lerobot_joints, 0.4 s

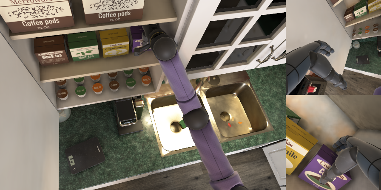R joints 101 35 -31 46 6 -82 26, 612 -578 805, 34 -30 -89, 61 -65 45, 83, tips 17 -11 104, 26 92 107, 7 92 107. L joints 152 -15 -75 23 92 -115 42, 350 -25 957, 0 0 -100, -100 0 0, 83, tips 17 11 104, 26 -92 107, 7 -92 107. Torso joints 704. Camera 371 -61 1449, 14 -41 -90, -85 -52 10
{"right_j1.pos": 100.7, "right_j2.pos": 35.1, "right_j3.pos": -30.7, "right_j4.pos": 46.2, "right_j5.pos": 6.0, "right_j6.pos": -81.8, "right_j7.pos": 25.7, "right_grip.pos": 100, "right_thumb_x.pos": 16.7, "right_thumb_y.pos": -11.4, "right_thumb_z.pos": 104.0, "right_index_x.pos": 26.3, "right_index_y.pos": 91.8, "right_index_z.pos": 106.6, "right_middle_x.pos": 7.2, "right_middle_y.pos": 91.8, "right_middle_z.pos": 106.6, "left_j1.pos": 152.0, "left_j2.pos": -15.1, "left_j3.pos": -74.5, "left_j4.pos": 23.1, "left_j5.pos": 92.0, "left_j6.pos": -115.1, "left_j7.pos": 42.0, "left_grip.pos": 100, "left_thumb_x.pos": 16.8, "left_thumb_y.pos": 10.8, "left_thumb_z.pos": 104.2, "left_index_x.pos": 26.3, "left_index_y.pos": -91.8, "left_index_z.pos": 106.6, "left_middle_x.pos": 7.2, "left_middle_y.pos": -91.8, "left_middle_z.pos": 106.6, "t1.pos": 704.2}

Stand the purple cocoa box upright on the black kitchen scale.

{"right_j1.pos": 100.7, "right_j2.pos": 34.6, "right_j3.pos": -30.5, "right_j4.pos": 44.4, "right_j5.pos": 6.2, "right_j6.pos": -81.5, "right_j7.pos": 25.9, "right_grip.pos": 100, "right_thumb_x.pos": 16.7, "right_thumb_y.pos": -10.8, "right_thumb_z.pos": 104.2, "right_index_x.pos": 26.3, "right_index_y.pos": 91.7, "right_index_z.pos": 106.6, "right_middle_x.pos": 7.2, "right_middle_y.pos": 91.7, "right_middle_z.pos": 106.6, "left_j1.pos": 152.0, "left_j2.pos": -15.1, "left_j3.pos": -74.5, "left_j4.pos": 23.0, "left_j5.pos": 92.0, "left_j6.pos": -115.1, "left_j7.pos": 41.9, "left_grip.pos": 100, "left_thumb_x.pos": 16.8, "left_thumb_y.pos": 10.8, "left_thumb_z.pos": 104.2, "left_index_x.pos": 26.3, "left_index_y.pos": -91.8, "left_index_z.pos": 106.6, "left_middle_x.pos": 7.2, "left_middle_y.pos": -91.8, "left_middle_z.pos": 106.6, "t1.pos": 704.2}
